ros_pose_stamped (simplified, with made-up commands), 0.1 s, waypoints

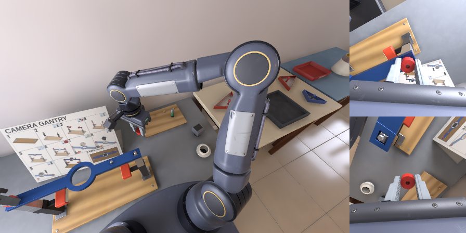R 387 -28 277, 1 0 -100, 78 62 0, 29. L 303 394 272, 0 0 -100, 50 87 0, 27. Base. Camera 41 -30 759, 57 -25 -78, -41 -91 0
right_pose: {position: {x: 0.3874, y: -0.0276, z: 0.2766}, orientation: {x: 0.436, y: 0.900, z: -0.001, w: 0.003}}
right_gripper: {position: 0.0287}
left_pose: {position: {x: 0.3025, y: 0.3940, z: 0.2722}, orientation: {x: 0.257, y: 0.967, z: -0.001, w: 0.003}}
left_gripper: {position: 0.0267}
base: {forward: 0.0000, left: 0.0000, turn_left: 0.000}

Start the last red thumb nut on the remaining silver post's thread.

right_pose: {position: {x: 0.3141, y: 0.0093, z: 0.3011}, orientation: {x: 0.262, y: 0.965, z: 0.000, w: 0.000}}
right_gripper: {position: 0.0000}
left_pose: {position: {x: 0.3021, y: 0.3941, z: 0.2708}, orientation: {x: 0.257, y: 0.966, z: 0.001, w: -0.004}}
left_gripper: {position: 0.0004}
